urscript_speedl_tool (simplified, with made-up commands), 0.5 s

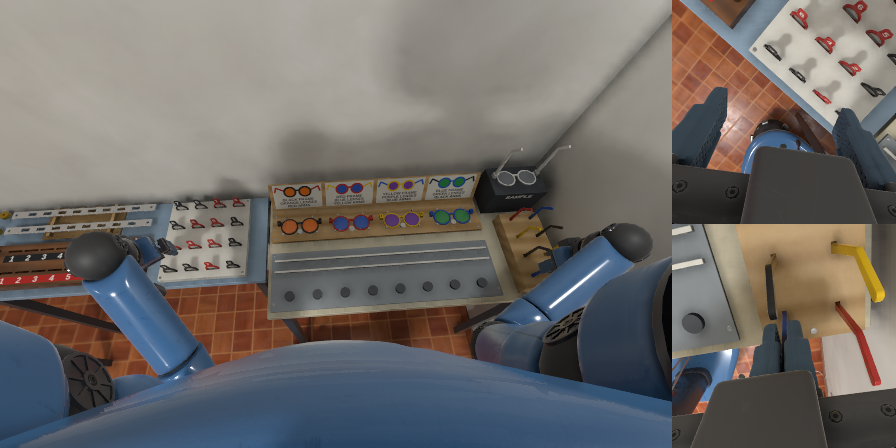R 549 749 273, -1 99 14, 100 0 7, 8. L -420 645 248, -22 93 31, 81 0 58, 94. Base. Camera 856, 0 88 47, 100 0 0

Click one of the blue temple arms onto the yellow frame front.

right: speedl(in_tool([0.009, -0.053, -0.049, 0.00, 0.00, 0.00]), a=5)
right: rq_move(255)
left: speedl(in_tool([0.000, 0.000, 0.000, 0.00, 0.00, 0.00]), a=5)
left: rq_move(0)
set_base([0.000, 0.000, 0.000])
